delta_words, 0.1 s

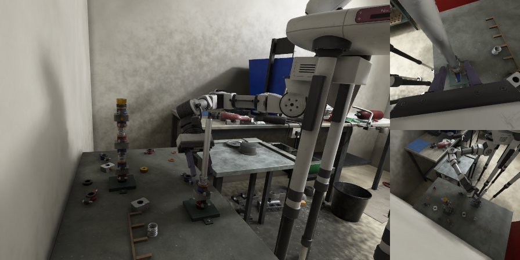R 42 281 597, 26 70 -66, -93 0 -37, 43. Base. Camera 1167, 2 25 97, 100 -8 0

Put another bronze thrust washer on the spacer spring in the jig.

R left 12 up 23 away 30 ccw 1 B500500500
